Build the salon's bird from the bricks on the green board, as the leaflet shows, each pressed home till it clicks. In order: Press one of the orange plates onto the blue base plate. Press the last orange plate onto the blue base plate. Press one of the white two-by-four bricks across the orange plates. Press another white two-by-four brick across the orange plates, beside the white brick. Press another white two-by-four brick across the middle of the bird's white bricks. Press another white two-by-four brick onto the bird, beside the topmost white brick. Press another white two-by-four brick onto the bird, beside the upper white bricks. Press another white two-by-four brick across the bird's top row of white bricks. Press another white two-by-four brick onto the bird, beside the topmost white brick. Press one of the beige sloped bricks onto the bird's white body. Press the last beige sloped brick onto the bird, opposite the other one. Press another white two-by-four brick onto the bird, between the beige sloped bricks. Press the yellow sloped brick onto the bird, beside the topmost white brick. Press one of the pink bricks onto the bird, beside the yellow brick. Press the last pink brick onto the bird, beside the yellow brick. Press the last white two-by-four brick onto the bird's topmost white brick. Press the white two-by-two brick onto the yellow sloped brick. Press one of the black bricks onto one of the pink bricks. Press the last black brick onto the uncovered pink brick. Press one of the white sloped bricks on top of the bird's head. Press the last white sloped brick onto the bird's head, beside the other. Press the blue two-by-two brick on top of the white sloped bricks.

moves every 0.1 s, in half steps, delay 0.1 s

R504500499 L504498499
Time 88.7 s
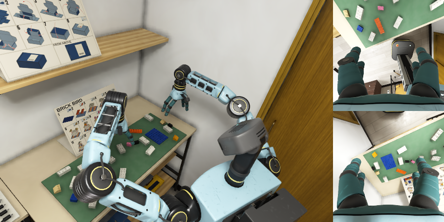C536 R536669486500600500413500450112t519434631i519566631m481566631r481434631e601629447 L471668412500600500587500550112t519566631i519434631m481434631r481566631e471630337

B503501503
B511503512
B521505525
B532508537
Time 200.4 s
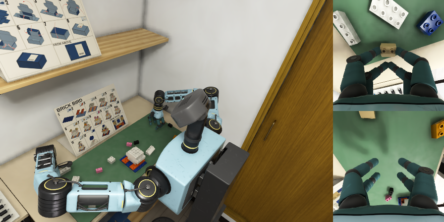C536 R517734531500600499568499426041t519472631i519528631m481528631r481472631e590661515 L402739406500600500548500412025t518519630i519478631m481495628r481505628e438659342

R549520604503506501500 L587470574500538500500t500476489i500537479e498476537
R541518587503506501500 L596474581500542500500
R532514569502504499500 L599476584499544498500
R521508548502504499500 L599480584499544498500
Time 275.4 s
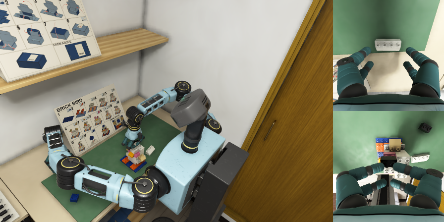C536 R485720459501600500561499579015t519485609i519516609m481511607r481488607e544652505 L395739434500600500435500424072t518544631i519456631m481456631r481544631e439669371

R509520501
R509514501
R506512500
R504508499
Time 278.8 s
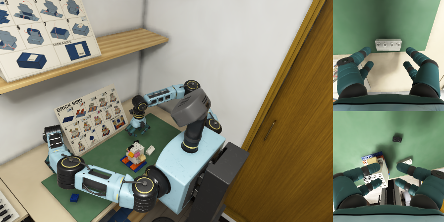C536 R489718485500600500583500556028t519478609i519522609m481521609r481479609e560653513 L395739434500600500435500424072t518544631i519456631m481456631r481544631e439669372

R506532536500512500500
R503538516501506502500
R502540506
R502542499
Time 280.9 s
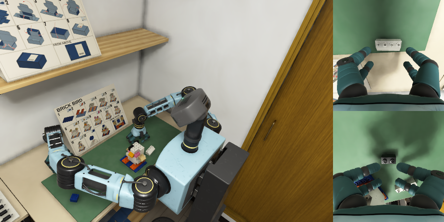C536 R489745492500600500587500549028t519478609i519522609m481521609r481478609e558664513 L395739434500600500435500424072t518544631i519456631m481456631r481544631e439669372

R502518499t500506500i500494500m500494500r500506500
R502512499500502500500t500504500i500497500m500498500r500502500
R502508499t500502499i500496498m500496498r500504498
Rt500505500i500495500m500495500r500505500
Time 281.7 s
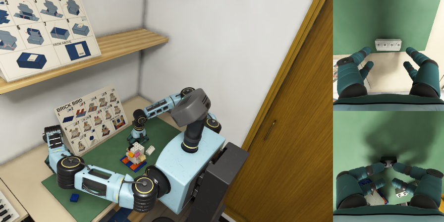C536 R489748492500600500588500548015t519485609i519516609m481514609r481486609e558665513 L395739434500600500435500424072t518544631i519456631m481456631r481544631e439669372

Rt500502498m500498498r500502498
Rt500503498i500496498m500497498
Rt500503499
hold
R501498497
R502492499
R501480497
R501458497500498500500
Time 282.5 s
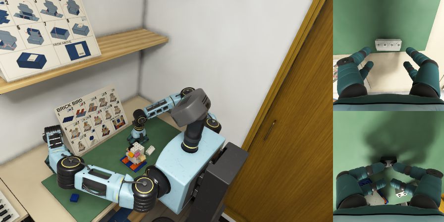C536 R489748492500600500588500548015t519485609i519516609m481511607r481488607e558664513 L395739434500600500435500424072t518544631i519456631m481456631r481544631e439669372

R504436492
R506414481500494500500
R507400464500490500500
R510396444499484498500
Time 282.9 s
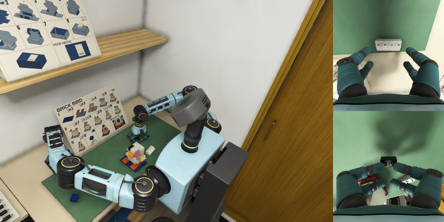C536 R490736490499600500587501550015t519485609i519516609m481511607r481488607e560659514 L395739434500600500435500424072t518544631i519456631m481456631r481544631e439669372

R512400426499478498500e490454489
R515412410499474498500e482452485
R518424399500470500500e473460482
R518440392500468500500e463466479
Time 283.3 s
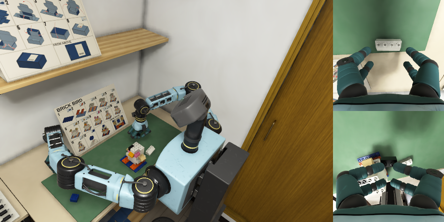C536 R492719477500600500579500561015t519485609i519516609m481511607r481488607e558651511 L395739434500600500435500424072t518544631i519456631m481456631r481544631e439669372

R518454392499468498500
R517470401499472498500
R517486414497476499500
R513502434497482499500
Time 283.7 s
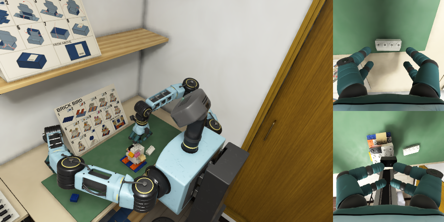C536 R494712459500600501567499574015t519485609i519516609m481511607r481488607e551647508 L395739434500600500435500424072t518544631i519456631m481456631r481544631e439669372

R510514454497486499500
R505526473
R504534488
R503532497
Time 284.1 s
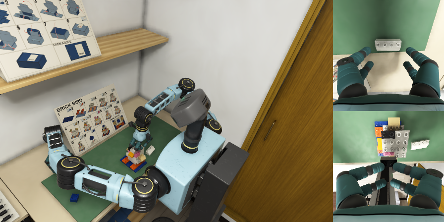C536 R496714451501600500561500579015t519485609i519516609m481511607r481488607e547648506 L395739434500600500435500424072t518544631i519456631m481456631r481544631e439669372

R504524499
R504514499
hold
hold
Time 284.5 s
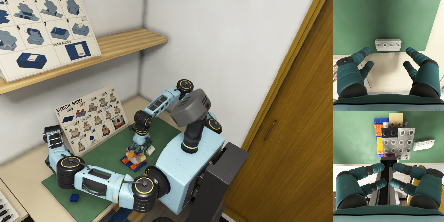C536 R496719451501600500561500579015t519485609i519516609m481511607r481488607e547650506 L395739434500600500435500424072t518544631i519456631m481456631r481544631e439669372

hold
R500502500501500502500
R500504500
R502512499503500501500
R502518499
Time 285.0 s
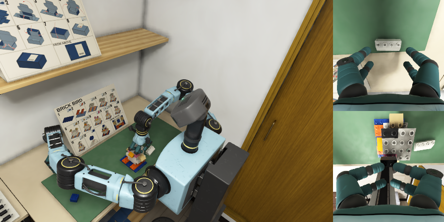C536 R496719451500600500561500579015t519485609i519516609m481511607r481488607e547650506 L395739434500600500435500424072t518544631i519456631m481456631r481544631e439669372

R501522502
R500518506
R502514506
R501512504
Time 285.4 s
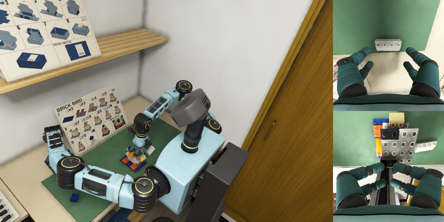C536 R495723452500600501561499579015t519485609i519516609m481511607r481488607e546651506 L395739434500600500435500424072t518544631i519456631m481456631r481544631e439669372

R503510501
R502508499
R502508499
R502510499
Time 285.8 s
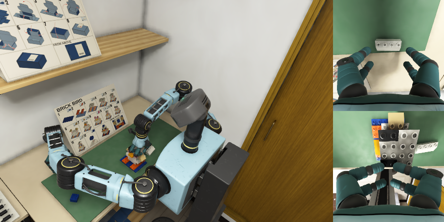C536 R495725452500600501561499579015t519485609i519516609m481511607r481488607e546652506 L395739434500600500435500424072t518544631i519456631m481456631r481544631e439669372

R502512499
R502512499
R502512499
hold
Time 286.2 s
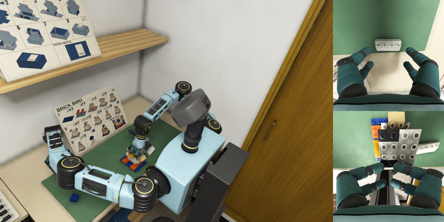C536 R495726452499600501561499579015t519485609i519516609m481511607r481488607e545653506 L395739434500600500435500424072t518544631i519456631m481456631r481544631e439669372

R503510501
hold
R503504501
R503500501
hold
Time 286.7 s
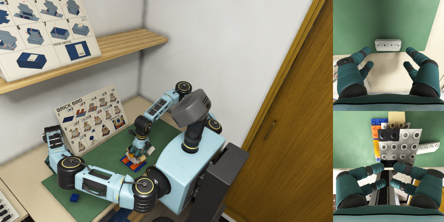C536 R495726452499600501561499579015t519485609i519516609m481511607r481488607e546653507 L395739434500600500435500424072t518544631i519456631m481456631r481544631e439669372

hold
hold
R502500499t500501500i500498499 L502506499
R502498499t500500499i500500499 L503516501
Rt500498500i500502500m500502500r500498500 L503528501
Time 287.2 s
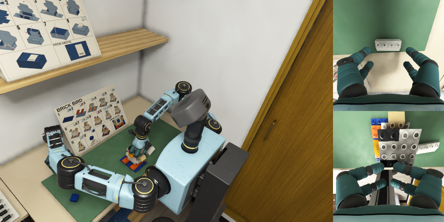C536 R495726452500600501561499579015t519485609i519516609m481511607r481488607e546653507 L395740434500600500435500424072t518544631i519456631m481456631r481544631e439670372

Rt500495500i500505500m500505500r500495500 L504534501
R502490499i500504500m500508500r500493500 L504530499
R503482501i500503500m500507501r500494501 L504522499t500495500i500506500m500506500r500494500e503510514
R509476507 L502514499t500489500i500512500m500512500r500488500e504504511
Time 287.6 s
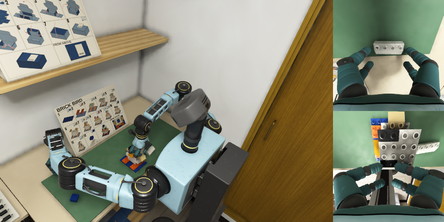C536 R495725452500600501561499579023t519481609i519520609m481517607r481483607e546652507 L395745434500600500435500424072t518544631i519456631m481456631r481544631e439672373

R517474518t500499500r500498501 Lt500489500i500512500m500512500r500488500
R534480537m500501501e550490521 Li500512500m500512500r500488500
R547488556m500501501r500499501e574498531 L504500499t500499500i500501500m500504500r500496500
R562498574e600506537 Lt500489498i500517497m500513497r500487497
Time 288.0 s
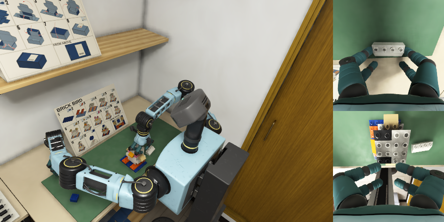C536 R499721456500600501561500579025t519480609i519520609m481520608r481480608e554651510 L395746434500600500435500424059t518537631i519462631m481469631r481531631e439672374

R572508585e616514534 Lt500478495i500533491m500527491r500473491
R578518591499500498500 Lt500471492i500543485m500535485r500465485
R578524590 L504496499m500525488r500475488
R571528581 L504488499m500510495r500489495
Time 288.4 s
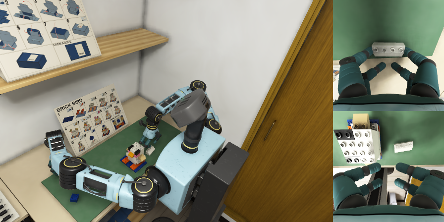C536 R511723471499600500561500579025t519479609i519520609m481520609r481480609e575654515 L395747434500600500435500424057t518536631i519463631m481494623r481506623e439672374

R563530571 L502478499m500508497r500492497
R549530557 L506468500
R538530542 L513460502
R524526526 L533454510
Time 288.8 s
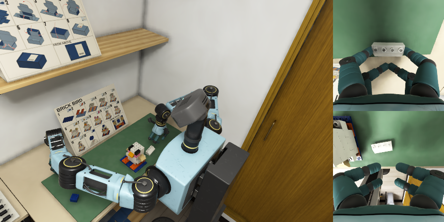C536 R521728484500600500561500579025t519479609i519520609m481520609r481480609e591660515 L396743434500600500435500424057t518536631i519463631m481494624r481506624e439670372

R515520514 L555448519
L581444527499498498500e498462488
R503504501 L598442534
L611444538499498498500
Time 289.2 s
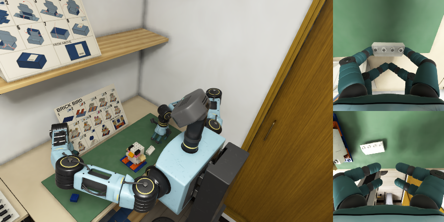C536 R523731486500600500561500579025t519479609i519520609m481520609r481480609e593661514 L406734438499600500435500424057t518536631i519463631m481494624r481506624e438663369

L615446538499498498500
L616448540
L617452540499498498500e510468524
L618454542
